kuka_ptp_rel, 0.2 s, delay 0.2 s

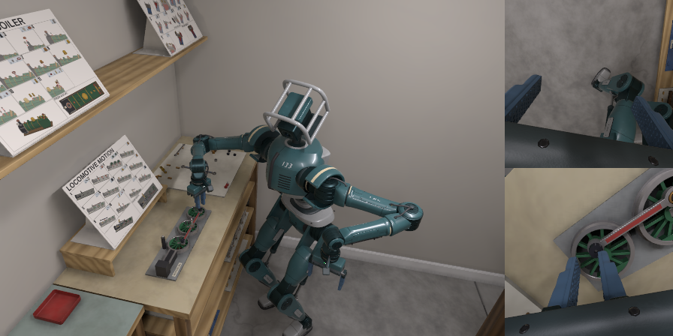R joints 74 48 -70 115 -97 102 133, 409 -188 73, 0 0 -100, 93 36 0, 24. L joints 90 122 -100 141 -98 84 -135, 190 420 33, 0 0 -100, 42 -91 0, 110. Torso joints 355. Base. Camera 936 1023 1107, -47 -70 -54, -84 54 2

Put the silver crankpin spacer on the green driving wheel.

R: PTP_REL {A1 -2.24, A2 12.26, A3 2.00, A4 6.29, A5 2.44, A6 -2.61, A7 -8.00}
R: GRIP(28.7)
